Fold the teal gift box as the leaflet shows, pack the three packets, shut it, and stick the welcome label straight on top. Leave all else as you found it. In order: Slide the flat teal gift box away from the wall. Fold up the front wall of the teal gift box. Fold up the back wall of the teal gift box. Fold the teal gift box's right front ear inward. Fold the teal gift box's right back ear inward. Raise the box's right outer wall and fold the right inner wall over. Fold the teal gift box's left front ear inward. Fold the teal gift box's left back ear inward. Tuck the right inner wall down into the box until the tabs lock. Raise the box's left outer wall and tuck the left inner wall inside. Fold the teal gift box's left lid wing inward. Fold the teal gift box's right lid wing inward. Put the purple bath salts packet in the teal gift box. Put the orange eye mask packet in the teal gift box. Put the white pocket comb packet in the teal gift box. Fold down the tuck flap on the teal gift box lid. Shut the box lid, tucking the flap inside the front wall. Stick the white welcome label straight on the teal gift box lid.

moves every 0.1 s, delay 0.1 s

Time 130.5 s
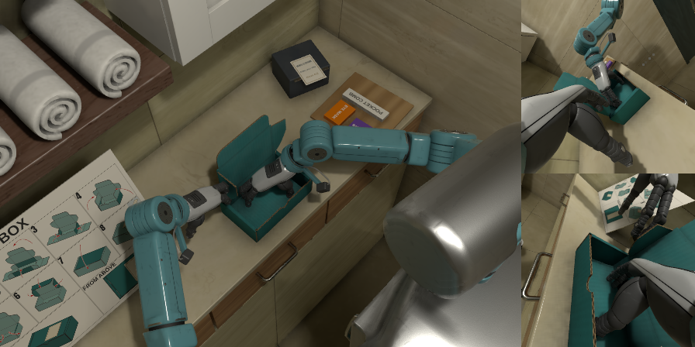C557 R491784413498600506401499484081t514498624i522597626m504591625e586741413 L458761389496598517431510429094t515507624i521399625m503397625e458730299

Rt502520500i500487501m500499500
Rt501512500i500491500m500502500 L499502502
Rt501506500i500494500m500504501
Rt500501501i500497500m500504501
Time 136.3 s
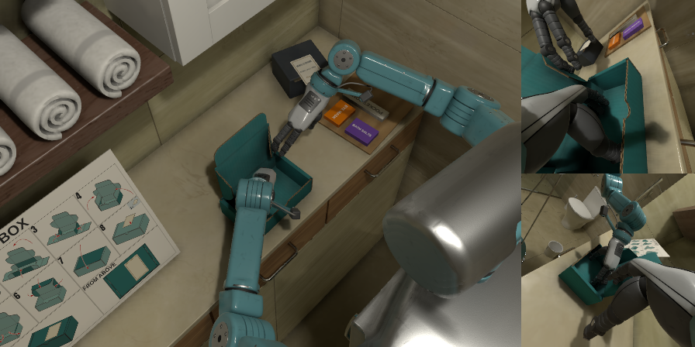C557 R509760440480598506431490428095t515493624i521601626m503604625e594725427 L489784411494600500489499401082t514501624i523399624m503409623e479740316

R509501520496499497500m501498500 Lt501489501
R506501519 Lt501492501i499509502
R502501511499500498500m501499500 Lt501495500i499508501m501499501
Lt501498500i499506501
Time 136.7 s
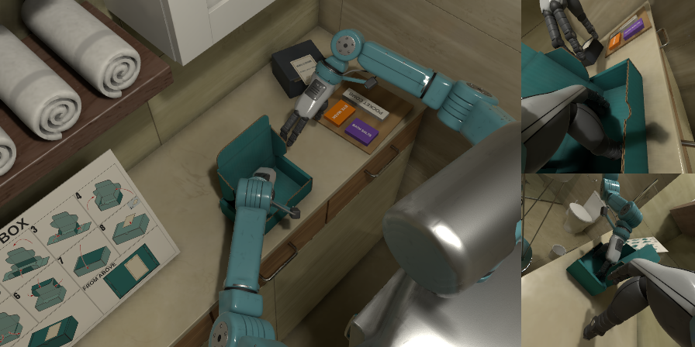C557 R513761447483599501432489428094t515493624i521601626m503602625e592723428 L489784411494600500489499401074t514496625i521404625m503410625e479740316

Lt501499500
hold
Lt501500500
Lt501501500i500504500
R499501502 Lm500498500
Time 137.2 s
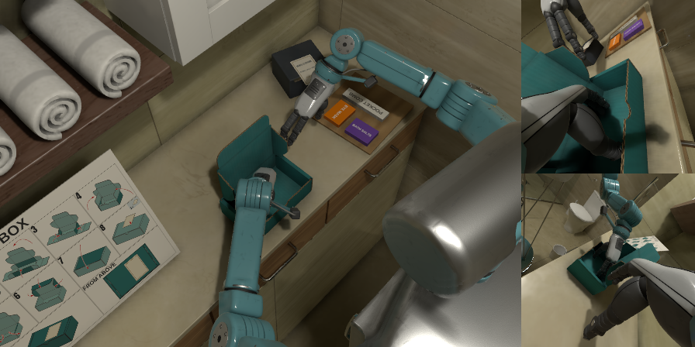C557 R512761447484599502431490428094t515493624i521601626m504602625e592722428 L489784411495600500489500401074t514496624i521404625m504410625e479740316

R499502503
Lm500498501
hold
hold
R517503509501499499500t500504500i500496500m500496500 L499509495
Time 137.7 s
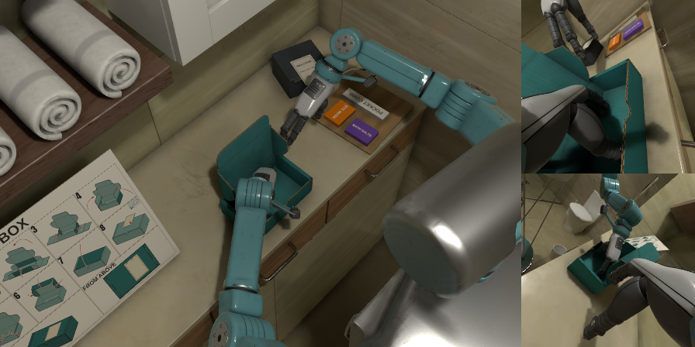C557 R512761448484599502431490428094t515493624i521601626m504602625e592722428 L489784411495600500489499401075t514497624i521404624m504410624e479740316

R536507518503499498500m500495500 L499500495m500499501
R547510519503499498500t500504500i500496500m500495500 L501480493i500505501m500501501
R549510514503498498500t500503500i500497500m500496500 L503460490i500504501
R549510512503498497500t500509501i500495501 L504453480
